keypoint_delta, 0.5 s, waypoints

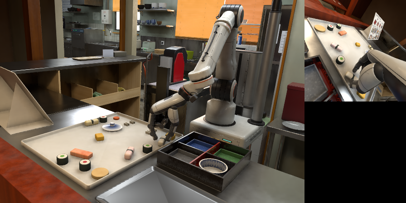R 61 437 979, 0 100 1, -97 -1 23, 15, tips 21 40 177, 26 92 178, 6 62 106, -14 57 93, -30 56 84. Base. Camera 1407, 1 28 96, 100 -5 0

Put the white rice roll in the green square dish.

R498504501495499501504499499t500503500i500501500m500500500r500500500l500500500 B500500500
